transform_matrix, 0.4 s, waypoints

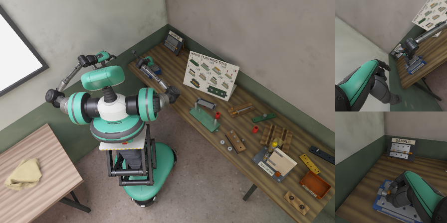R 658 -99 73, 41 38 -83, 65 -76 -3, 4, tips 15 33 124, 16 61 125, 7 44 65, -10 41 57, -22 41 52. L 489 102 275, 36 -12 -93, -60 73 -33, 54, tips 15 1 124, 15 -93 125, 6 -44 74, -10 -40 66, -22 -39 59. Base. Camera -674 -442 1402, 54 10 -84, 1 -99 -11
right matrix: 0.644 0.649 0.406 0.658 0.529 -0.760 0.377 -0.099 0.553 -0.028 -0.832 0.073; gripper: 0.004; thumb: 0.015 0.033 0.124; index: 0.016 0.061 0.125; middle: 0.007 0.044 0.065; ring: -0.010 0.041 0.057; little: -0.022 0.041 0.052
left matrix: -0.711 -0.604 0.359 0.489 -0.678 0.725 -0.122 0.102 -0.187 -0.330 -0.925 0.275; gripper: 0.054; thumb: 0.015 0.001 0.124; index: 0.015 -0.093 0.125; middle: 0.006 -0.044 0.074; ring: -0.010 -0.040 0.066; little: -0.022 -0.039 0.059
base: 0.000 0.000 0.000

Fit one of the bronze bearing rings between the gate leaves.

right matrix: 0.614 0.639 0.463 0.657 0.474 -0.768 0.431 -0.100 0.631 -0.045 -0.774 0.073; gripper: 0.000; thumb: 0.016 0.041 0.122; index: 0.017 0.053 0.123; middle: 0.006 0.044 0.066; ring: -0.011 0.042 0.057; little: -0.021 0.041 0.052
left matrix: -0.711 -0.604 0.360 0.489 -0.678 0.725 -0.121 0.102 -0.188 -0.330 -0.925 0.275; thumb: 0.015 0.000 0.124; little: -0.021 -0.039 0.059
